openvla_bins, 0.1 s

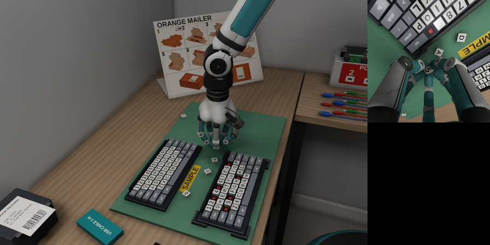R 96 55 932, 4 83 56, -89 -21 39, 17, tips 0 -17 147, 15 -5 146, 10 13 147, -9 13 146, -15 -5 146. Camera 625, -4 -83 -55

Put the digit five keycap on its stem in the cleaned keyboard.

128 133 120 128 149 143 23 128 128 128 128 128 128 128 128 128 128 128 128 128 128 128
